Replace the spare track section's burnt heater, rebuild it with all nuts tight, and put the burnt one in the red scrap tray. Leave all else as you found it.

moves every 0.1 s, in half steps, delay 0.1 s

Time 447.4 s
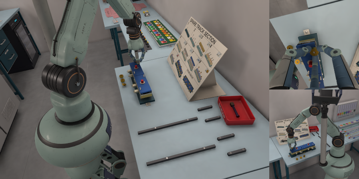C539 R485648497500600500585500447019t500483646i516507647m486512646e457525442

Ri478494489m515481488
hold
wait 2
Rt500510495i488494494m511490493
Rt500502499i498499499m502498499
Rt500498500i502501500m498501500
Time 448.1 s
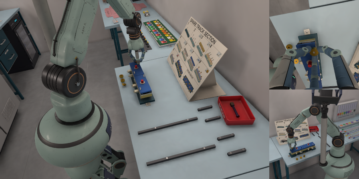C539 R485648497500600500590500456020t500482647i515509647m485511646e457525442

Rt500496500i503502500m497501500
Rt500495500i505503500m495502500
Rt500495500i505503500m494501500
Rt500497500i503501500m497500500
Rt500499500
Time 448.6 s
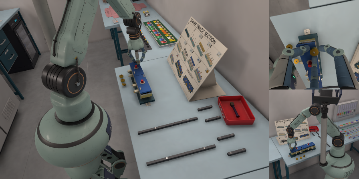C539 R485648497500600500589500455033t500476647i521512647m479512646e457525442

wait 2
R500492500
R500474500
R498460501500496500500
R493462499500486500500
R483470496500470500500
